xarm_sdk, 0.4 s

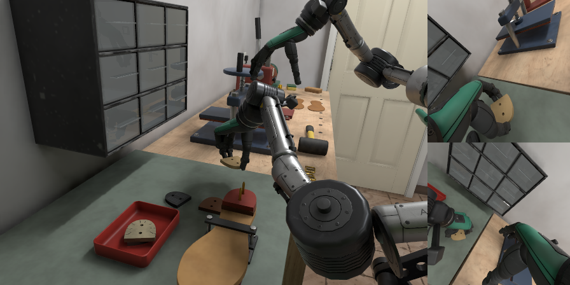R 463 -229 275, 0 0 -100, 100 0 0, 96, tips 15 -12 123, 21 106 124, 4 106 125, -13 107 122, -28 104 102. L 529 -113 73, 1 -1 -100, -78 62 -2, 52, tips 15 -11 124, 24 -78 125, 6 -78 125, -10 -41 57, -21 -41 52. Base. Camera 356 589 400, 29 -88 -36, -94 -33 5
right.set_servo_cartesian([462.8, -228.5, 275.4, -179.9, 0.0, 90.0])
right.set_gripper_position(850)
right.move_thumb(14.9, -12.0, 123.1)
right.move_index(21.1, 105.6, 124.2)
right.move_middle(3.9, 106.3, 125.3)
right.move_ring(-12.6, 106.7, 121.6)
right.move_little(-28.1, 104.4, 102.2)
left.set_servo_cartesian([528.6, -112.7, 73.2, -178.9, -0.1, -128.7])
left.set_gripper_position(464)
left.move_thumb(15.3, -10.8, 124.4)
left.move_index(23.5, -78.2, 125.3)
left.move_middle(6.4, -78.2, 124.9)
left.move_ring(-10.1, -40.9, 57.3)
left.move_little(-21.4, -40.6, 52.3)
base.move(0.0, 0.0, 0.0)

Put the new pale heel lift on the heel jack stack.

right.set_servo_cartesian([462.8, -228.7, 275.4, -180.0, 0.0, 90.0])
left.set_servo_cartesian([515.1, -69.0, 104.2, -179.0, 0.0, -100.8])
left.set_gripper_position(331)
left.move_thumb(16.2, -29.8, 122.3)
left.move_index(22.7, -68.7, 124.2)
left.move_middle(6.2, -68.9, 122.9)
left.move_ring(-10.4, -41.2, 56.6)
left.move_little(-21.1, -40.7, 52.0)
base.move(0.1, -0.1, 0.0)
